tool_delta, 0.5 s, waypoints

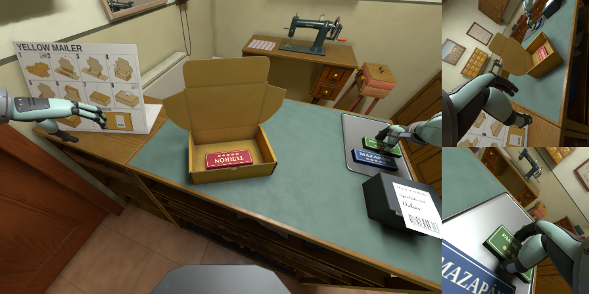R 567 435 364, 0 100 1, 41 -1 91, 47, tips 12 8 104, 18 68 105, 3 68 105. L -303 259 258, 5 97 24, -82 17 -55, 52, tips 12 -7 105, 18 -71 105, 4 -72 105. Base. Head 0 40. Camera 451, 0 77 63, 100 0 0

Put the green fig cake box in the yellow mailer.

R519492448500500500485t500511499i500493499m500496500 L500499500500500500501t500500500i500500500m500500500 B500500500 E501500
